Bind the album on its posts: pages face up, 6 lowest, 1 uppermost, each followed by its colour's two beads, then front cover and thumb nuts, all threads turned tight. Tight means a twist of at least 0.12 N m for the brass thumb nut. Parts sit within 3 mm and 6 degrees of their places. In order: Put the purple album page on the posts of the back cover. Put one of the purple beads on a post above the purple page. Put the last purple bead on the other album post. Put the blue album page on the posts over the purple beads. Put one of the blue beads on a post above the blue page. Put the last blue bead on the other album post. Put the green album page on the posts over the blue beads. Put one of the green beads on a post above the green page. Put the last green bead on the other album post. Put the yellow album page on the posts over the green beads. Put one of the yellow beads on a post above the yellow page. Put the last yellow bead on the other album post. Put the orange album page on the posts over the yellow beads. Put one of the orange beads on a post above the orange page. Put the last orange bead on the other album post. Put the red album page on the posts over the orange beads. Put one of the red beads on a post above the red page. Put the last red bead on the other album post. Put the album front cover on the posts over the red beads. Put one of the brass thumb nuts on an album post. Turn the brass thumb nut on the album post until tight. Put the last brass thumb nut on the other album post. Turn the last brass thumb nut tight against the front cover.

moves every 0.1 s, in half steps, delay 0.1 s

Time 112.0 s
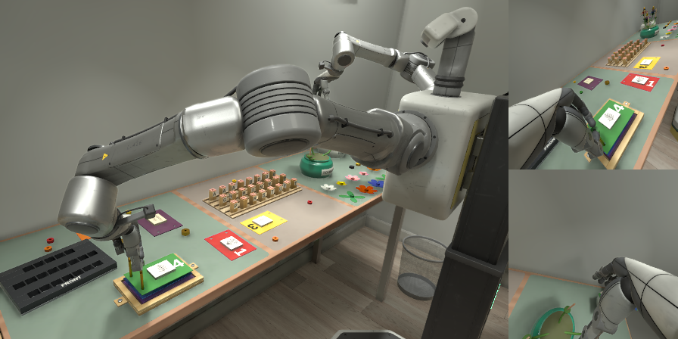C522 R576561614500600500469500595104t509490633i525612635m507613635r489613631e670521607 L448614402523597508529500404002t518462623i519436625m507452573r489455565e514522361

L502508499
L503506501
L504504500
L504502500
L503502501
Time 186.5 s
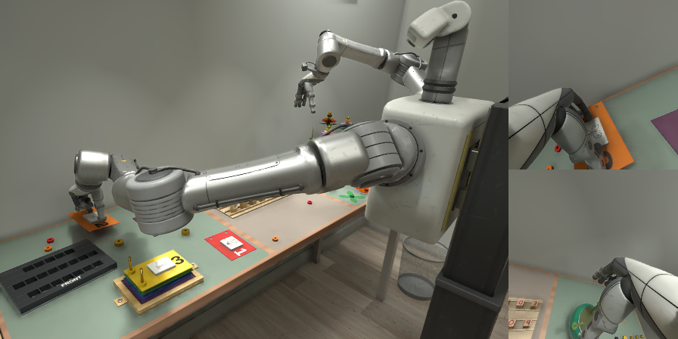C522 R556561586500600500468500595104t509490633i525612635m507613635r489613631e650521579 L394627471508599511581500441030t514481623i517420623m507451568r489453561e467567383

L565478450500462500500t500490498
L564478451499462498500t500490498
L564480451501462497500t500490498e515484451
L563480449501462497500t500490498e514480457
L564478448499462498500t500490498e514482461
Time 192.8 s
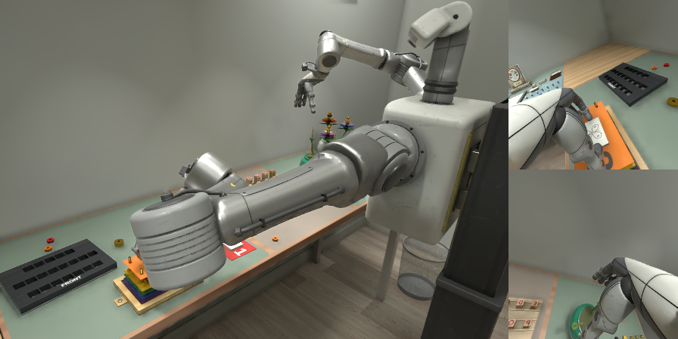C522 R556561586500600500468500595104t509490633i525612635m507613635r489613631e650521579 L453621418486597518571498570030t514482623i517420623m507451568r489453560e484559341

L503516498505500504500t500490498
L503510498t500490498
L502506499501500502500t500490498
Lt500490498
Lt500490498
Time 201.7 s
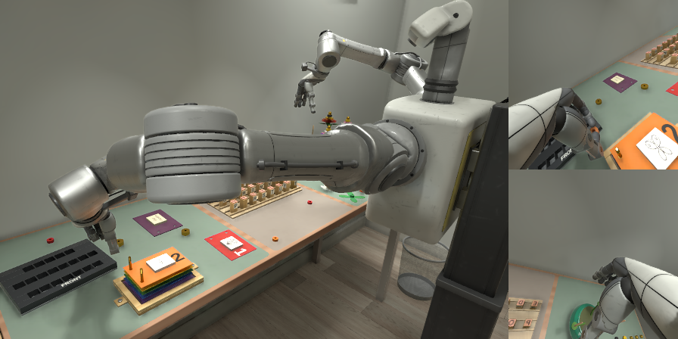C522 R556561586500600500468500595104t509490633i525612635m507613635r489613631e650521579 L429615416521597513551500414003t517464623i519437624m507452573r489456566e490529336

L540490481499528498500
L527494486499520498500
L517498490499512498500
L510500494499506498500
L506500499
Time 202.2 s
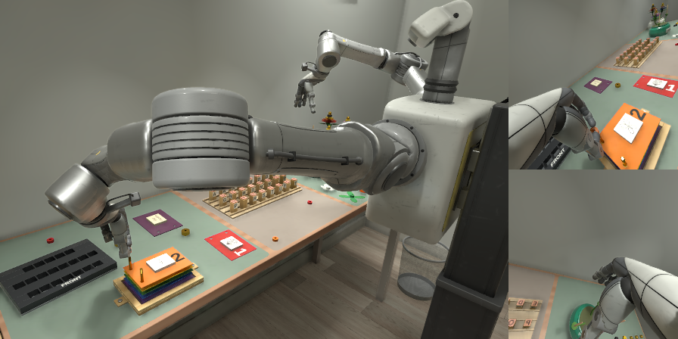C522 R556561586500600500468500595104t509490633i525612635m507613635r489613631e650521579 L438613412523597508530500405003t517464623i519437624m507452573r489456566e492525335

L504500500502502499500
hold
hold
hold
L504502502
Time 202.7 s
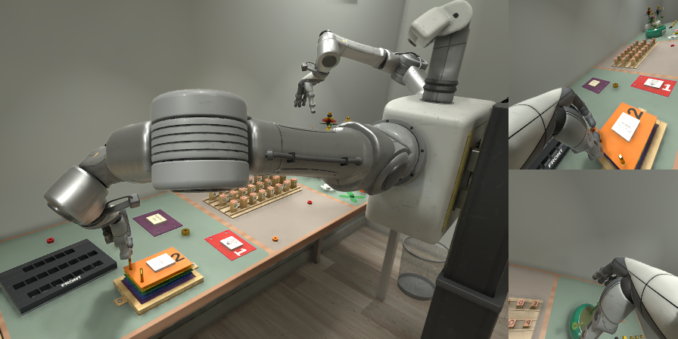C522 R556561586500600500468500595104t509490633i525612635m507613635r489613631e650521579 L439614411524597508529501404003t517464623i519437624m507452573r489456566e492525335

L503508505
L502508503
L502506499
L503504498
L503504501
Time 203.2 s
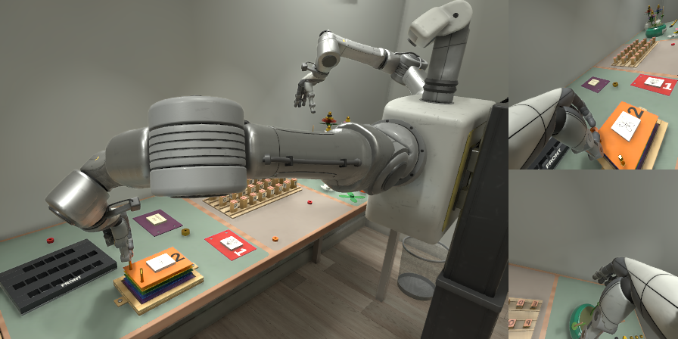C522 R556561586500600500468500595104t509490633i525612635m507613635r489613631e650521579 L439616412524597508529501404003t517464623i519437624m507452573r489456566e492527335

L503504501
L502504499
L502508499
L504514500
L503520498
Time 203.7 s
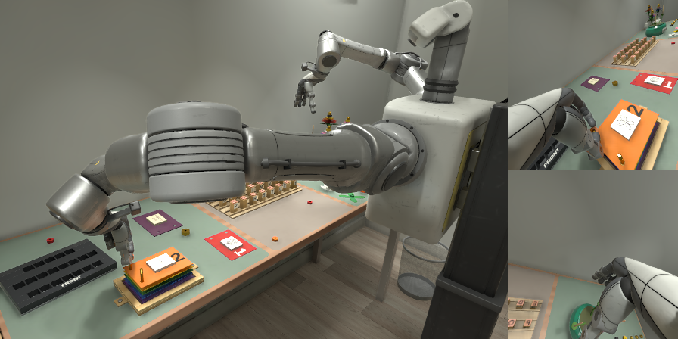C522 R556561586500600500468500595104t509490633i525612635m507613635r489613631e650521579 L439618412524597508529501404003t517464623i519437624m507452573r489456566e491528335

L502524499
L502522499
L502516499
L503508501
L504504500
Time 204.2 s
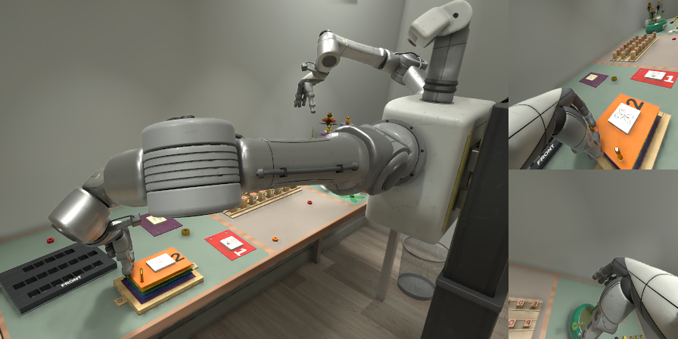C522 R556561586500600500468500595104t509490633i525612635m507613635r489613631e650521579 L439624412524597508529501404003t517464622i519437624m507452573r489456566e490532335

hold
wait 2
L503498501t501498499i500502499
L503500501t500501500i500501500
Li500499500
L502498499t500501500
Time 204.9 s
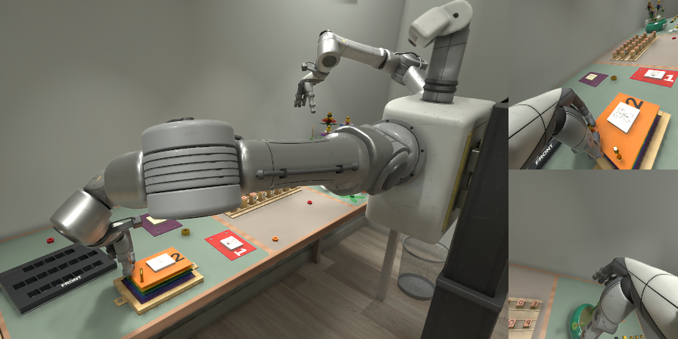C522 R556561586500600500468500595104t509490633i525612635m507613635r489613631e650521579 L439625412524597508529501404003t517464622i519437624m507452573r489456566e490533335

Lt500501500i500498500
L502494499t499503500i499496500m500500502r500500501
L502480499t499506500i499493500m500501504r500501503
L505464501t499507500i499492500m500501505r500501504
L519452512498508501500r500500504
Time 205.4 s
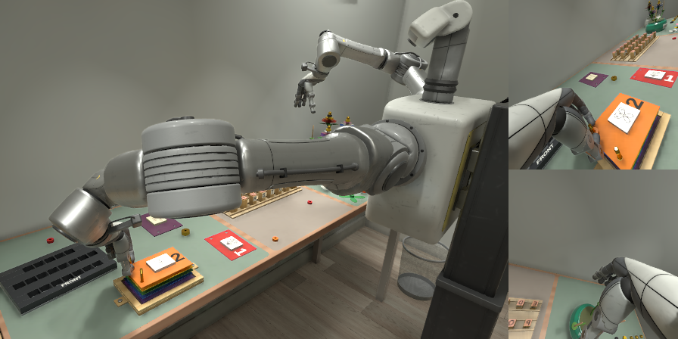C522 R556561586500600500468500595104t509490633i525612635m507613635r489613631e650521579 L439623412524597508529501404009t517467622i518432624m507453575r489456567e490532335

L538450524498520501500t500502500m500500503
L559468542500528500500
L576492555500534500500r500500501
L584510560500536500500e482526513
L587514560502536499500
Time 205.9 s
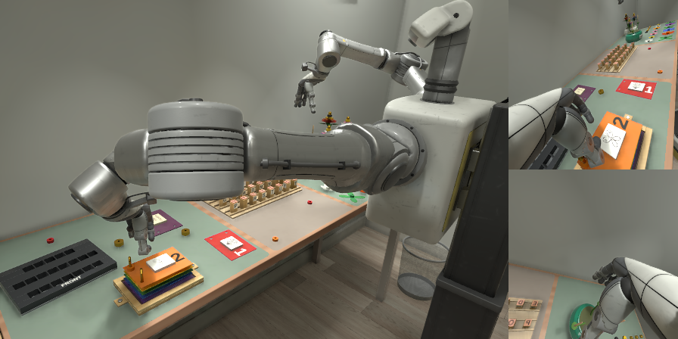C522 R556561586500600500468500595104t509490633i525612635m507613635r489613631e650521579 L448615419524597503513500401016t516472622i518427624m507453580r489456571e491529335

L587514560502536499500
L586514559500536500500
L586514559500536500500
L587516560500536500500
L585516561500534500500
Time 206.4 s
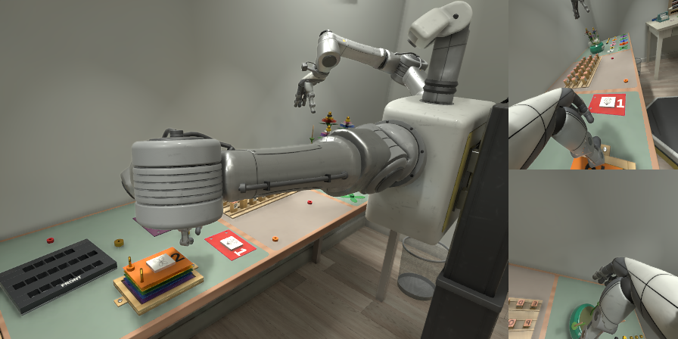C522 R556561586500600500468500595104t509490633i525612635m507613635r489613631e650521579 L474620437523597494475500403015t516472622i518427624m507453580r489456571e484540341

L584514560502534499500
L586514559502536499500
L586516559500536500500e466568571
L587516560500536500500e466562580
L587514560502536499500
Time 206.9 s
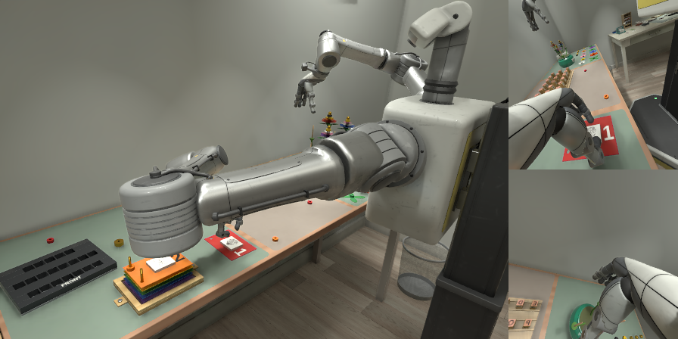C522 R556561586500600500468500595104t509490633i525612635m507613635r489613631e650521579 L497625453520597486444499417015t516472622i518427624m507453580r489456571e475558355

L586516559502536499500
L582516556500534500500
L570516547500528500500
L556516536502524499500
L539512523503516501500
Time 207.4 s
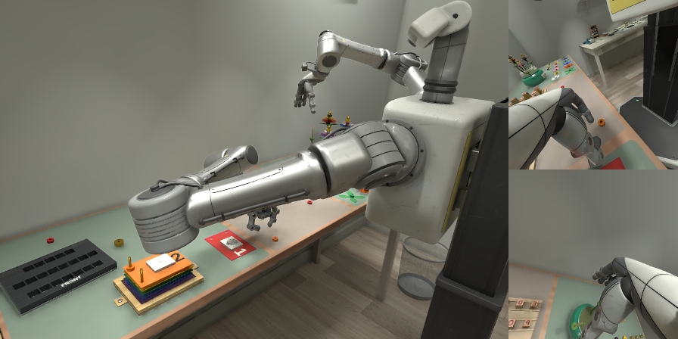C522 R556561586500600500468500595104t509490633i525612635m507613635r489613631e650521579 L519629468514597480420499440015t516472622i518427624m507453580r489456571e469574381

L523510512501510502500
L510508506
L504506500502502499500
hold
L501500497
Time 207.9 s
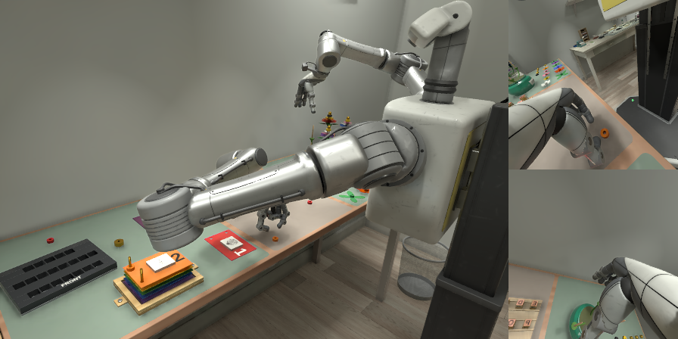C522 R556561586500600500468500595104t509490633i525612635m507613635r489613631e650521579 L524632472512597480415500447015t516472622i518427624m507453580r489456571e470579389

hold
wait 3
L499498498
L499500498
hold
hold
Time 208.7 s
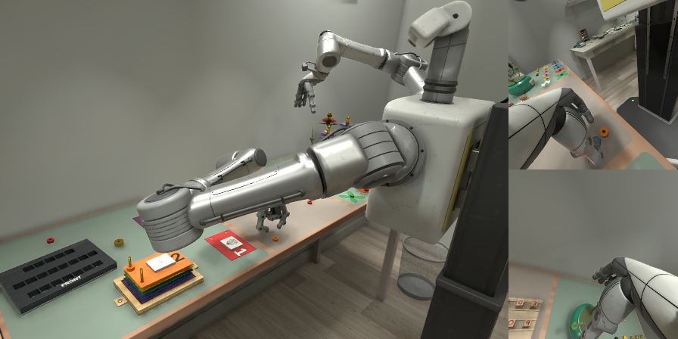C522 R556561586500600500468500595104t509490633i525612635m507613635r489613631e650521579 L524633472512597480415500447015t516472622i518427624m507453580r489456571e470579388

hold
L503504494i500501500
L507508489t500496499i500504499r500500499
L508512486t500498500i500502500r500501500
L508516486i500502500
L507516489497500499500t500496499i500504499m500500499r500500499
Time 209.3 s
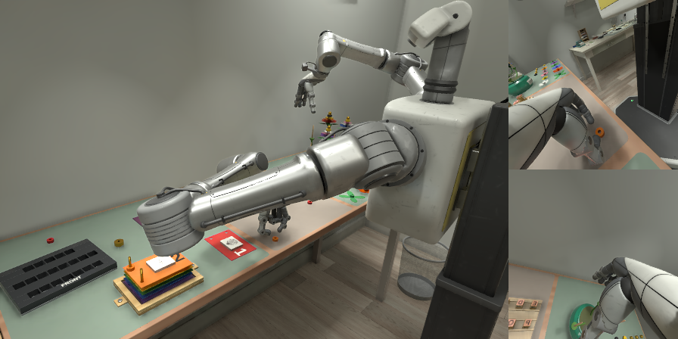C522 R556561586500600500468500595104t509490633i525612635m507613635r489613631e650521579 L525635471512597480415500447012t516469622i518429623m507453580r489456571e470580387

L507514491t500499500i500501500m500500501r500499500
L504510495500500500500m500500501
L502504496r500500501
hold
L501500497
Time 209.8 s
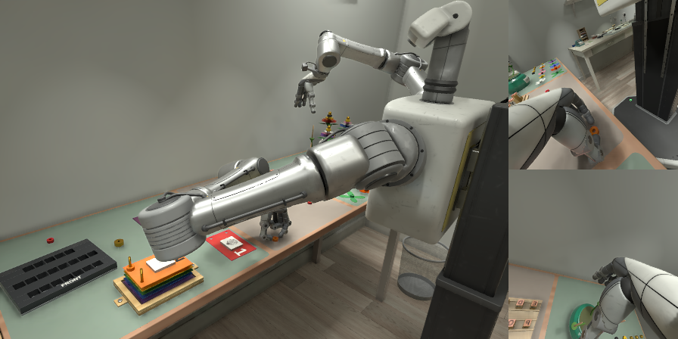C522 R556561586500600500468500595104t509490633i525612635m507613635r489613631e650521579 L526638469513597479415500447010t517468622i518430624m507453580r489456571e471582386

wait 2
Lt500499500i500502500
Lt501495500i501505500
L500498500
Lt501495500i501505500
Lt501495500i500505500
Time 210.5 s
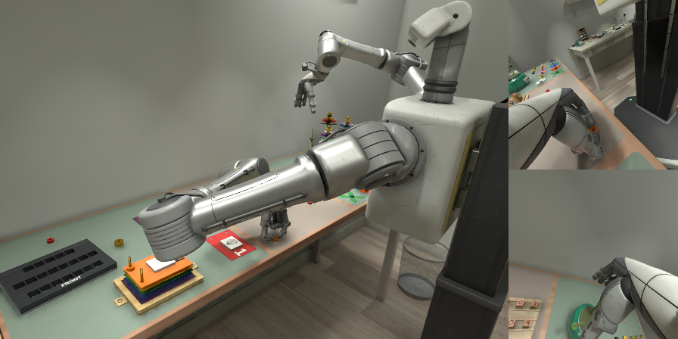C522 R556561586500600500468500595104t509490633i525612635m507613635r489613631e650521579 L526638469513597479415500447004t517464622i519434624m507453580r489456571e471582386

Li500505500
Lt500499499i500501499
Lt500497498i500503498m500500498r500500498
Lm500500497r500500497
L502490499t500496499m500500496r500500497
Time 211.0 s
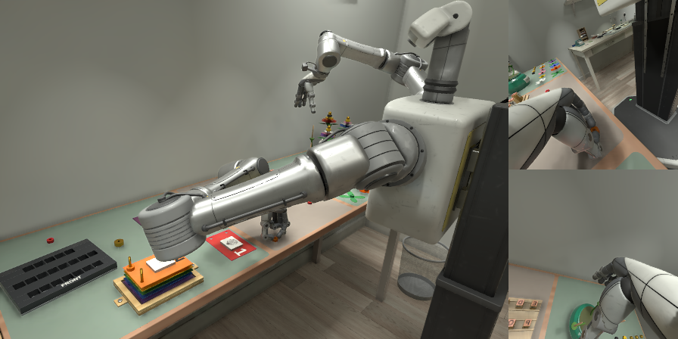C522 R556561586500600500468500595104t509490633i525612635m507613635r489613631e650521579 L526638469513597479415500447002t517463622i519436624m507453579r489456570e471582386

L500478496m500500496r500500497
L490466487500496500500
L477458477500494500500t500496499i501504499m500499497r500499497
L455460459500492500500
L437466444500490500500
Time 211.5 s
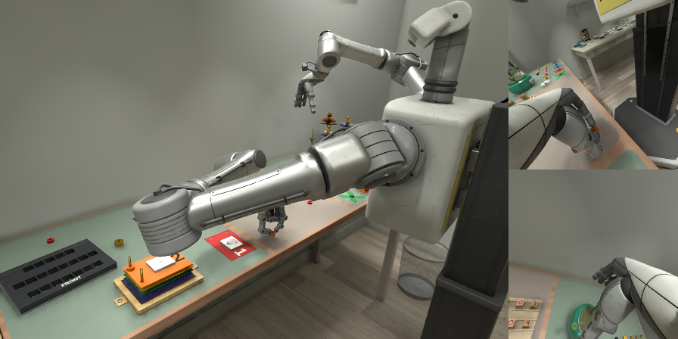C522 R556561586500600500468500595104t509490633i525612635m507613635r489613631e650521579 L522630465513597480417500445002t518463622i519436624m507453574r489456566e470577382

L426474434500488500500
L424480431500488500500
L424482434498488501500
L424482434497488499500
L424482434499488498500e521440446
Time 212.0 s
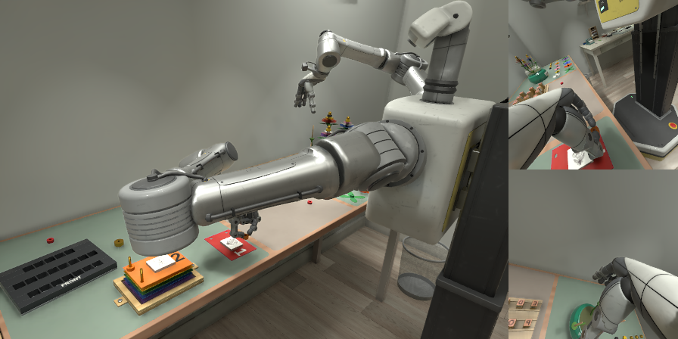C522 R556561586500600500468500595104t509490633i525612635m507613635r489613631e650521579 L502624448515597482424500435002t517463622i519436624m507452573r489455565e473560360

L425482433500488500500
L425482433498488501500
L424482431498488501500
L424482431498488501500
L425482433498488501500
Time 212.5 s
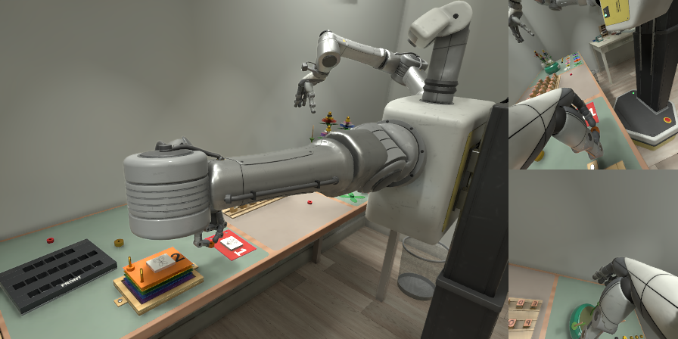C522 R556561586500600500468500595104t509490633i525612635m507613635r489613631e650521579 L480619429518597484432500427002t517463622i519436624m507452573r489455565e480545345

L424482434498490501500
L425482435498490501500
L426482434498488501500
L429482435498488501500
L439486443498490501500
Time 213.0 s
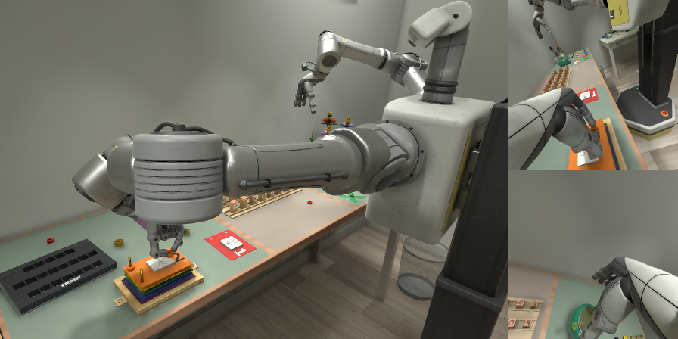C522 R556561586500600500468500595104t509490633i525612635m507613635r489613631e650521579 L459615411519597486441500419002t517463622i519436624m507452573r489455565e485536340

L453492456497494499500
L468496470498496501500
L483500482498496501500
L492500491
L498500497
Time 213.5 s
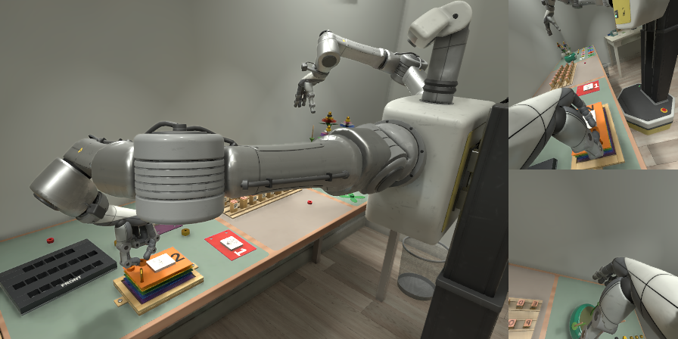C522 R556561586500600500468500595104t509490633i525612635m507613635r489613631e650521579 L449614402520597487446500416002t517463622i519436624m507452573r489455565e486536339

L502500499
hold
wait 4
L503498501
L504498502
hold
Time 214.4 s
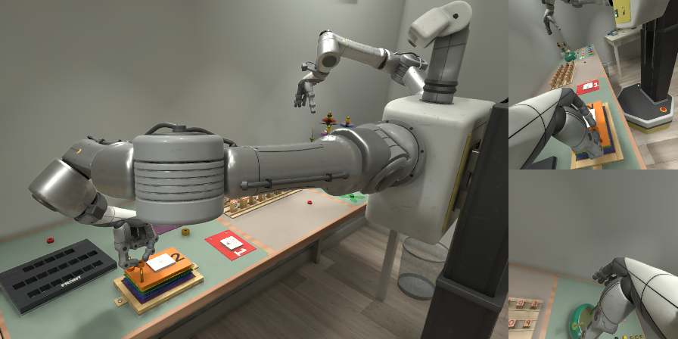C522 R556561586500600500468500595104t509490633i525612635m507613635r489613631e650521579 L448614402520597486445499416002t517463622i519436624m507452573r489455565e486537339

hold
hold
L502502499502500499500e494504506
L502506499501500497500e492504510
L503506501e494510506
L503504501e497512502
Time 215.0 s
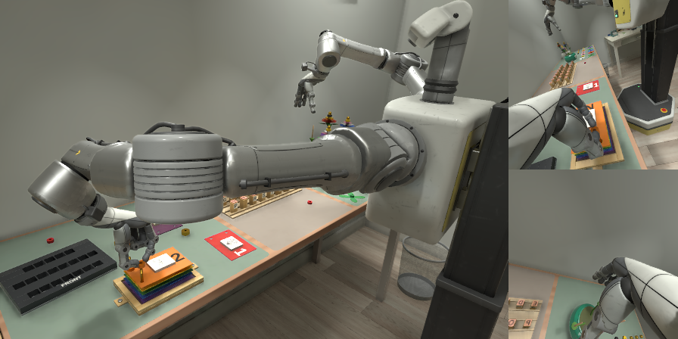C522 R556561586500600500468500595104t509490633i525612635m507613635r489613631e650521579 L448614402521597487445500416002t517463622i519436624m507452573r489455565e485537340

L502504499e498510501
L502502499e496504505
L502504499e498504504
L503504501
L503508501
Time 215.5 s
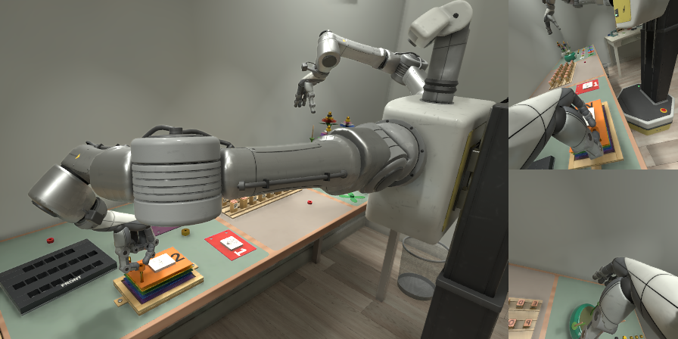C522 R556561586500600500468500595104t509490633i525612635m507613635r489613631e650521579 L448616402521597487445500416002t517463622i519436624m507452573r489455565e485538340

L503514498
L503520498
L503524501
L503522501
L502516499
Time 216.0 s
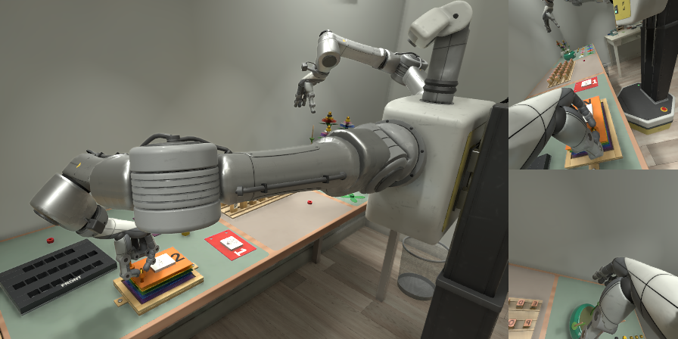C522 R556561586500600500468500595104t509490633i525612635m507613635r489613631e650521579 L448621402521597487445500416002t517463622i519436624m507452573r489455565e484540341

L503510501
L503504501
hold
hold
L503500501t500497499i500503498
Lt500499500i500501500
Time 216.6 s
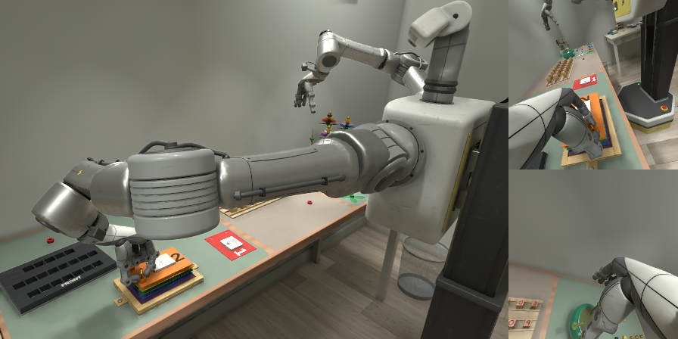C522 R556561586500600500468500595104t509490633i525612635m507613635r489613631e650521579 L448624402521597487445500416002t517463622i519436624m507452573r489455565e483542341

Lt500501500i500499500
hold
Lt500501500i500498500
L503496498t500503500i500496500m500500502r500500502
L503480498t499506500i499494500m500501504r500501504
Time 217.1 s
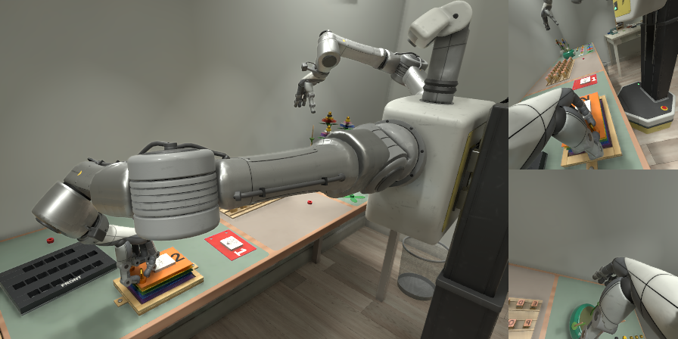C522 R556561586500600500468500595104t509490633i525612635m507613635r489613631e650521579 L448625402521597487445500416004t517463622i519435624m507452573r489455565e483542341

L505462504t499509500i499492500m500501505r500501505
L519450521501504502500t498511500i498490499m500500504
L536450541502506503500t498511500i498490499m500500503r500500502
L555470565502508503500t498511502i498489501
L567494579502510503500t498508503i499492503r500500501
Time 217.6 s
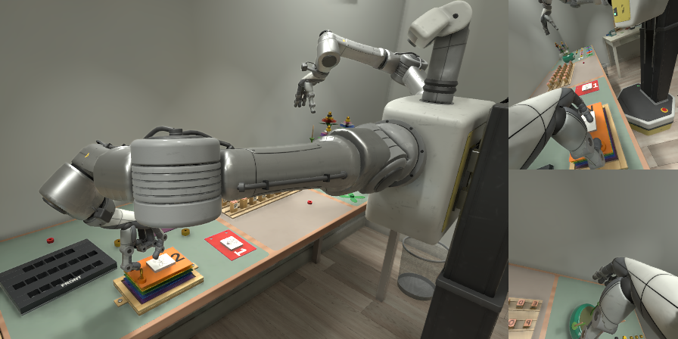C522 R556561586500600500468500595104t509490633i525612635m507613635r489613631e650521579 L451617405520597487444500417019t516474622i517424624m507453579r489456570e485537340

L572508586504510502500t499505502
L571512588504510502500
L570514587504510502500e476532530
L571514586505510504500e473536537
L574512586505510504500
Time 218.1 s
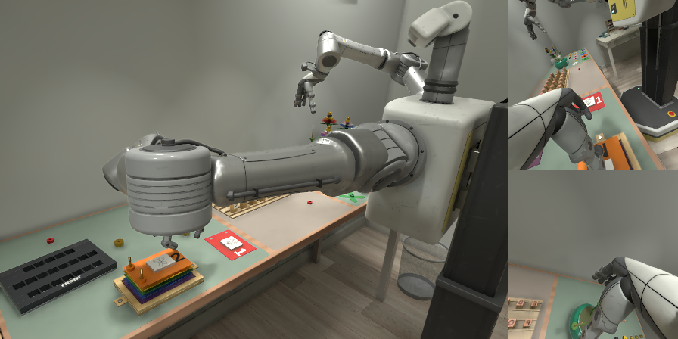C522 R556561586500600500468500595104t509490633i525612635m507613635r489613631e650521579 L470617429515598486436499424034t514484625i516415626m507453580r489456571e481543345

L573514585505510504500
L570516584506510503500
L567522581505510501500
L557530569504510502500
L544538551504508502500
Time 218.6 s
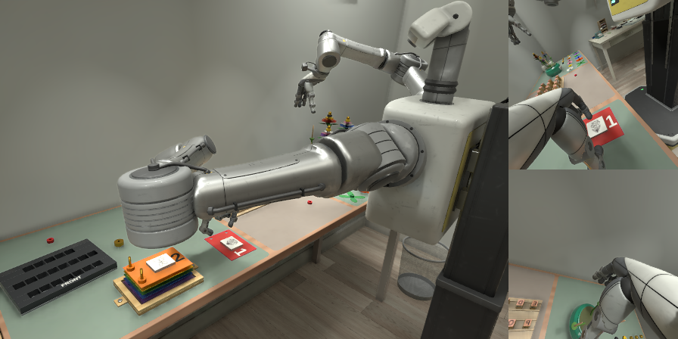C522 R556561586500600500468500595104t509490633i525612635m507613635r489613631e650521579 L489622453511599488428500430034t514484625i516415626m507453580r489456571e473557359

L525536527504504502500
L511528507503502501500
L504518500
L502508499
L499502498
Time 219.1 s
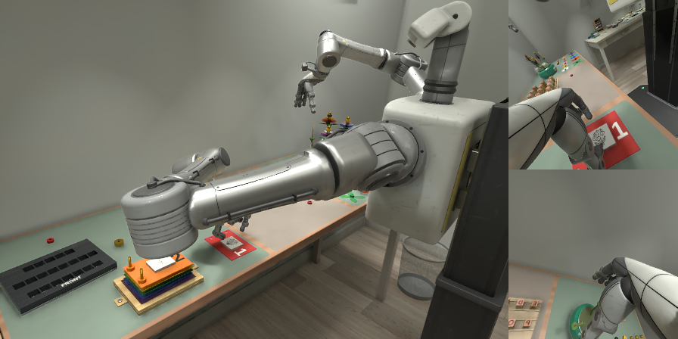C522 R556561586500600500468500595104t509490633i525612635m507613635r489613631e650521579 L495631460509599490425500434034t514484625i516415626m507453580r489456571e472566365

hold
L502500499
hold
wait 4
L501500497
hold
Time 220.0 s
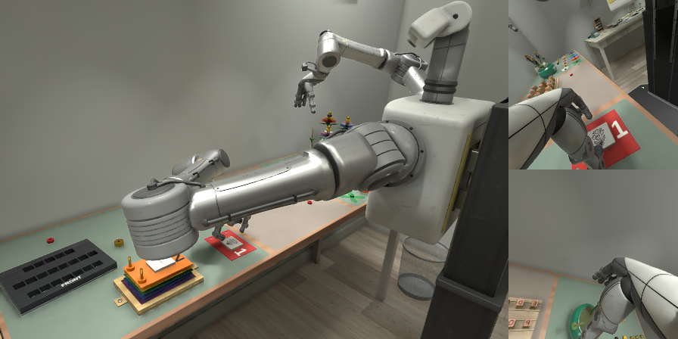C522 R556561586500600500468500595104t509490633i525612635m507613635r489613631e650521579 L495632460509599490425500434034t514484625i516415626m507453580r489456571e472566365

L501498497
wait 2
L502506499
L502512499
L502516499
L502518499501502502500
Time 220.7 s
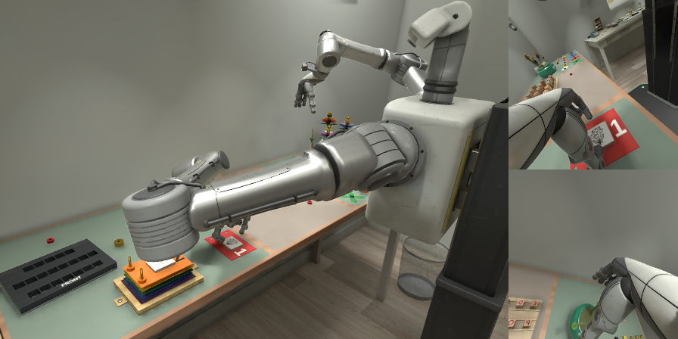C522 R556561586500600500468500595104t509490633i525612635m507613635r489613631e650521579 L495633460509599490425500433034t514484625i516415626m507453580r489456571e472567365

L502516499
L502512499
L502508499
L502504499
hold
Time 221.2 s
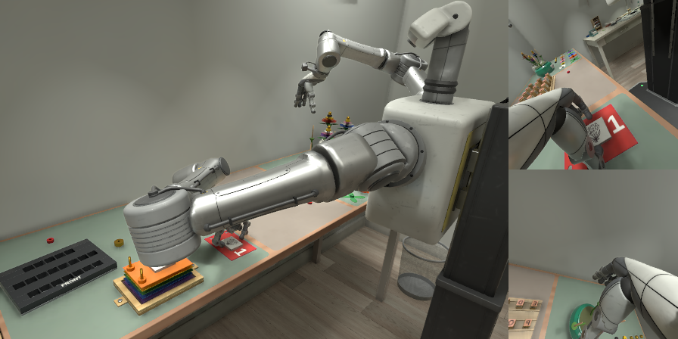C522 R556561586500600500468500595104t509490633i525612635m507613635r489613631e650521579 L495637460508599490425500434034t514484625i516415626m507453580r489456571e472569366

hold
Lt500498498i500501498
Lt501495497i501505497
hold
Li501504499
Li500504500
Lt500499500i500505500
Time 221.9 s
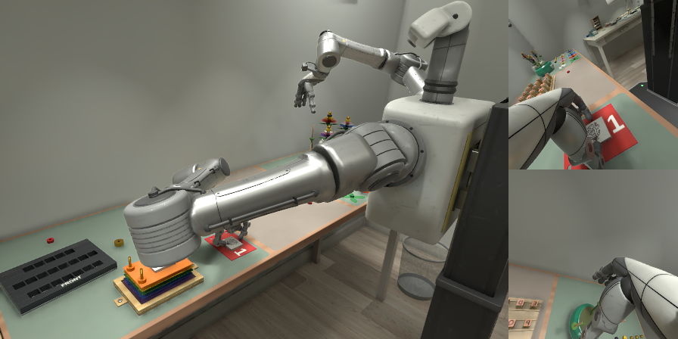C522 R556561586500600500468500595104t509490633i525612635m507613635r489613631e650521579 L495638460508599490425500434027t515479622i517420624m507453580r489456571e472570366

Lt500498500i500505500
Lt501497500i501505500
Lt501496500i501505500
Lt500499500i500502500
Lt500496499i500504498m500500499r500500498
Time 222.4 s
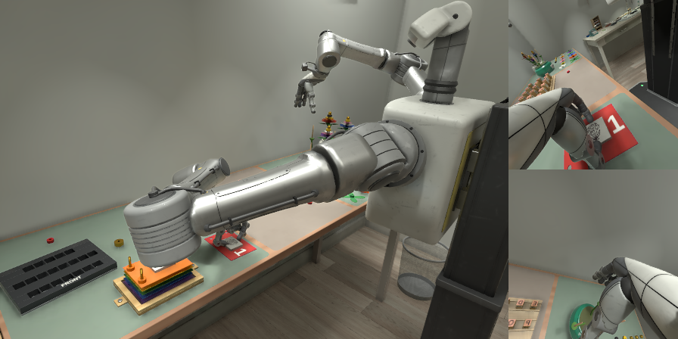C522 R556561586500600500468500595104t509490633i525612635m507613635r489613631e650521579 L495637460508599490425500434023t515478622i518426624m507453580r489456571e472570366

Lt500494499i500506498m500500496r500500497
Lt500492499i501507498r500500497
L502492499t500491499i501508498m500500496r500500497e497492506
L502484499t501490498i502509497m500500497r500500497
L502480499t501490498i502510497m500500497r500500497
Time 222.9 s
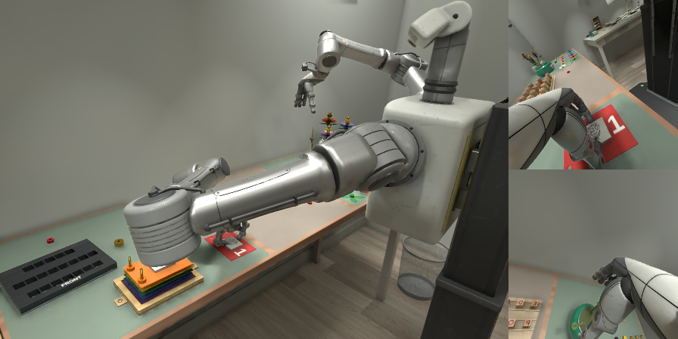C522 R556561586500600500468500595104t509490633i525612635m507613635r489613631e650521579 L495637460508599490425500434022t515478623i517426624m507453576r489456568e472569366

L501480497498498501500t501490497m500500497r500500497
L499476498500494500500t501490498m500500497r500499497
L498470497500486500500
L495464491499476498500t501490498m500500497r500499497
L488462484500468500500
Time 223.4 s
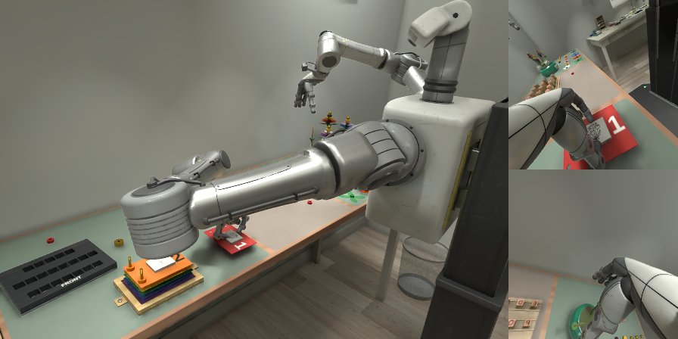C522 R556561586500600500468500595104t509490633i525612635m507613635r489613631e650521579 L494631460509599490428499430022t515478622i518426624m507453571r489455563e472564364

L481464476500464500500
L477468472500464500500t501490498i501510496m500499499r500498499
L473474470500464500500
L472478468500462500500
L470484464500462500500
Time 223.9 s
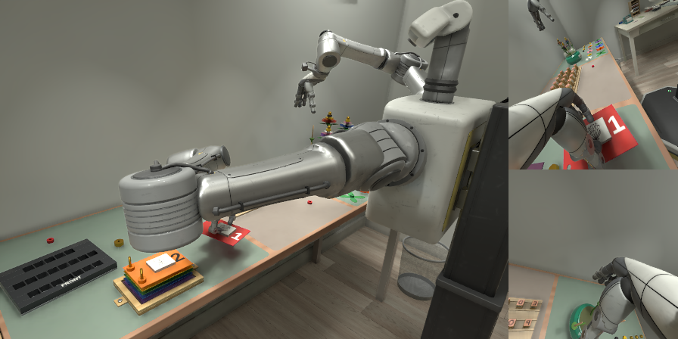C522 R556561586500600500468500595104t509490633i525612635m507613635r489613631e650521579 L489622454512599493455499411023t515478622i518426624m507452568r489453560e477553351

L470486464500464500500
L470486464502464499500
L470488464500462500500
L470490464500462500500
L470490464500462500500
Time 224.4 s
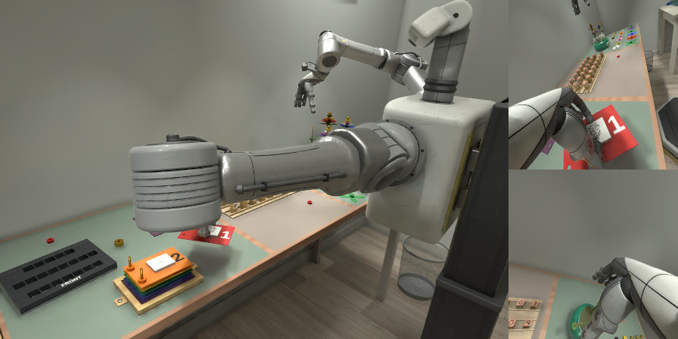C522 R556561586500600500468500595104t509490633i525612635m507613635r489613631e650521579 L481618446514599498486500401023t515478623i518426624m507452568r489453560e485539340

L470488464500464500500
L469488463500464500500
L467488464499462503500
L470490464499462503500
L470490464500462500500
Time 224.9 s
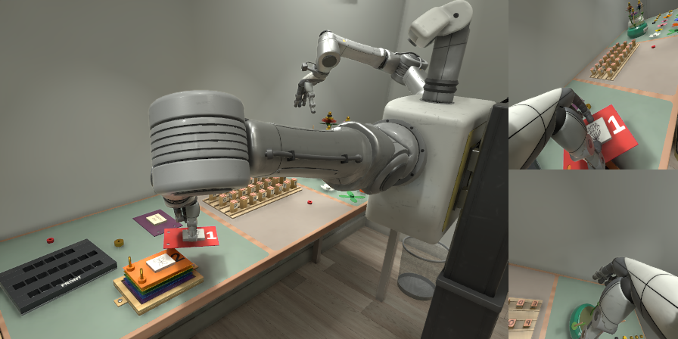C522 R556561586500600500468500595104t509490633i525612635m507613635r489613631e650521579 L470615435514599503525499403023t515478623i518426624m507452568r489453560e493525334

L470490464500462500500
L470490464500464500500
L471490466500464500500
L475492470501468502500
L480494474501474502500
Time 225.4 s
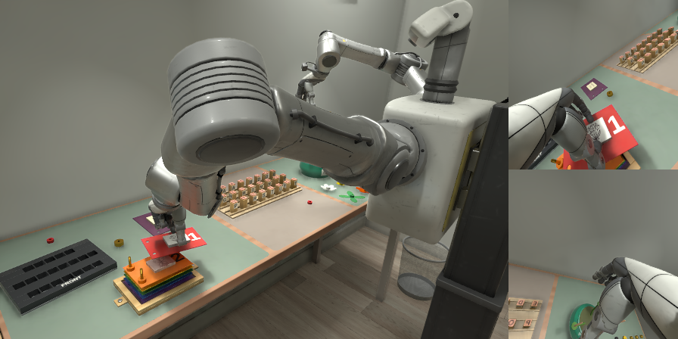C522 R556561586500600500468500595104t509490633i525612635m507613635r489613631e650521579 L462613426512599507557499418023t515478623i518426624m507452568r489453560e498514333

L487498482500480500500
L491500489500488500500
L496500493500494500500
hold
L503500498
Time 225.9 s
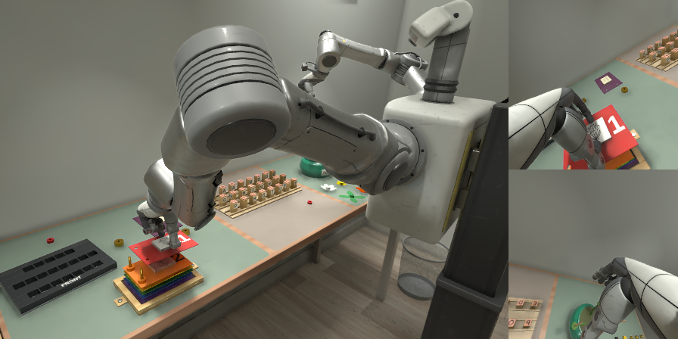C522 R556561586500600500468500595104t509490633i525612635m507613635r489613631e650521579 L457613422511599509569499428023t515478623i518426624m507452568r489453560e500512333

hold
hold
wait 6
L500500493501498502500
L495502487
L492504486
